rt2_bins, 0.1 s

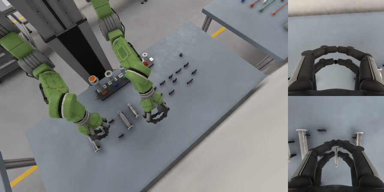R 549 -149 64, 28 0 -96, 1 -100 0, 0, tips 18 -6 146, 18 7 146, -18 10 147, -18 -10 147. L 664 96 70, 56 -4 -83, -9 -100 -1, 0, tips 18 9 130, 18 -4 130, -18 -12 131, -18 11 130. Base. Camera 750 -6 675, -33 18 -93, 62 79 -7

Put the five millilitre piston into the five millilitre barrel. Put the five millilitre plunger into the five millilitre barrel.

0 123 137 138 129 114 130 255 128 128 128 128 128 128 128 128 128 128 128 128 111 128 137 129 133 124 255 128 128 128 128 128 128 128 128 128 128 128 128 128 128 128
